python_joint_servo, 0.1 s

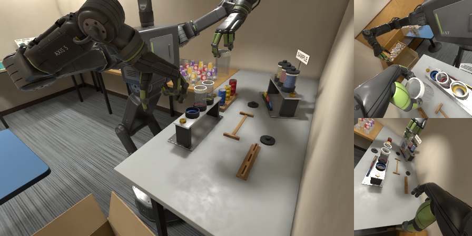R joints 120 81 -97 98 123 -85 -42, 401 -371 365, -1 -1 -100, 46 89 -1, 77, tips 15 1 124, 24 92 125, 6 93 126, -10 40 66, -21 39 59. L joints 120 33 -98 95 144 -72 -52, 388 34 404, 1 0 -100, 35 94 0, 52, tips 15 -14 125, 24 -81 126, 6 -81 125, -10 -43 56, -22 -42 51. Torso joints 463. Base. Camera 683 -686 573, -52 68 -53, 81 58 -6
right.servo_j([2.087, 1.419, -1.693, 1.702, 2.144, -1.475, -0.728])
right.gripper.move(0.077)
right.move_thumb(0.015, 0.001, 0.124)
right.move_index(0.024, 0.092, 0.125)
right.move_middle(0.006, 0.093, 0.126)
right.move_ring(-0.010, 0.040, 0.066)
right.move_little(-0.021, 0.039, 0.059)
left.servo_j([2.096, 0.575, -1.706, 1.657, 2.507, -1.259, -0.904])
left.gripper.move(0.052)
left.move_thumb(0.015, -0.014, 0.125)
left.move_index(0.024, -0.081, 0.126)
left.move_middle(0.006, -0.081, 0.125)
left.move_ring(-0.010, -0.043, 0.056)
left.move_little(-0.022, -0.042, 0.051)
torso.move(0.463)
base.move(0.000, 0.000, 0.000)

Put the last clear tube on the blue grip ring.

right.gripper.move(0.076)
right.move_index(0.024, 0.093, 0.125)
right.move_middle(0.006, 0.093, 0.125)
left.servo_j([2.070, 0.493, -1.646, 1.690, 2.526, -1.267, -0.936])
left.gripper.move(0.037)
left.move_thumb(0.017, -0.036, 0.121)
left.move_index(0.023, -0.069, 0.125)
left.move_middle(0.006, -0.069, 0.122)
left.move_ring(-0.010, -0.042, 0.056)
